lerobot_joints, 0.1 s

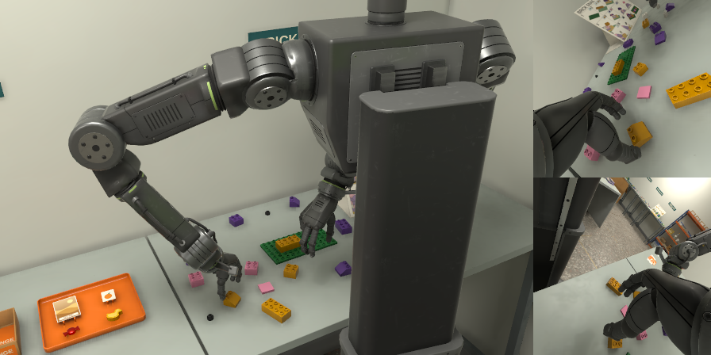R joints 39 20 -101 118 46 -56 -23, 154 76 135, 4 -1 -100, -52 85 -3, 55, tips 13 6 105, 20 73 106, 5 73 105, -8 34 55, -18 32 50. L joints 33 75 -123 112 -67 -35 119, 173 291 46, 1 -1 -100, -81 59 -1, 55, tips 13 -6 104, 20 -73 105, 5 -73 105, -8 -33 55, -18 -33 50. Torso joints 912. Base. Camera -761 405 817, 86 -20 -46, -24 -97 -3
{"right_j1.pos": 39.0, "right_j2.pos": 19.9, "right_j3.pos": -100.7, "right_j4.pos": 117.7, "right_j5.pos": 46.0, "right_j6.pos": -56.5, "right_j7.pos": -23.2, "right_grip.pos": 68, "right_thumb_x.pos": 12.7, "right_thumb_y.pos": 5.9, "right_thumb_z.pos": 104.6, "right_index_x.pos": 19.8, "right_index_y.pos": 73.2, "right_index_z.pos": 105.6, "right_middle_x.pos": 5.2, "right_middle_y.pos": 73.3, "right_middle_z.pos": 105.3, "right_ring_x.pos": -8.3, "right_ring_y.pos": 33.8, "right_ring_z.pos": 55.2, "right_little_x.pos": -18.1, "right_little_y.pos": 32.5, "right_little_z.pos": 49.8, "left_j1.pos": 33.2, "left_j2.pos": 75.0, "left_j3.pos": -122.7, "left_j4.pos": 112.4, "left_j5.pos": -66.7, "left_j6.pos": -34.5, "left_j7.pos": 119.2, "left_grip.pos": 68, "left_thumb_x.pos": 13.0, "left_thumb_y.pos": -5.6, "left_thumb_z.pos": 104.4, "left_index_x.pos": 20.0, "left_index_y.pos": -72.8, "left_index_z.pos": 105.3, "left_middle_x.pos": 5.3, "left_middle_y.pos": -72.8, "left_middle_z.pos": 105.4, "left_ring_x.pos": -8.0, "left_ring_y.pos": -33.3, "left_ring_z.pos": 55.0, "left_little_x.pos": -17.9, "left_little_y.pos": -32.9, "left_little_z.pos": 50.4, "t1.pos": 912.3, "forward.pos": 0.0, "left.pos": 0.0, "turn_left.pos": 0.0}

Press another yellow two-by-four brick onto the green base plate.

{"right_j1.pos": 33.3, "right_j2.pos": 9.3, "right_j3.pos": -102.1, "right_j4.pos": 104.6, "right_j5.pos": 43.0, "right_j6.pos": -53.6, "right_j7.pos": -22.8, "right_grip.pos": 68, "right_thumb_x.pos": 12.8, "right_thumb_y.pos": 5.8, "right_thumb_z.pos": 104.5, "right_index_x.pos": 19.8, "right_index_y.pos": 72.9, "right_index_z.pos": 105.6, "right_middle_x.pos": 5.2, "right_middle_y.pos": 73.6, "right_middle_z.pos": 105.3, "right_ring_x.pos": -8.3, "right_ring_y.pos": 33.8, "right_ring_z.pos": 55.0, "right_little_x.pos": -17.9, "right_little_y.pos": 32.5, "right_little_z.pos": 49.8, "left_j1.pos": 33.2, "left_j2.pos": 75.0, "left_j3.pos": -122.6, "left_j4.pos": 112.4, "left_j5.pos": -66.6, "left_j6.pos": -34.5, "left_j7.pos": 119.2, "left_grip.pos": 68, "left_thumb_x.pos": 13.1, "left_thumb_y.pos": -5.7, "left_thumb_z.pos": 104.4, "left_index_x.pos": 20.0, "left_index_y.pos": -72.6, "left_index_z.pos": 105.2, "left_middle_x.pos": 5.3, "left_middle_y.pos": -73.0, "left_middle_z.pos": 105.4, "left_ring_x.pos": -8.0, "left_ring_y.pos": -33.3, "left_ring_z.pos": 54.3, "left_little_x.pos": -17.8, "left_little_y.pos": -32.9, "left_little_z.pos": 50.5, "t1.pos": 912.3, "forward.pos": 0.1, "left.pos": 0.1, "turn_left.pos": 0.0}
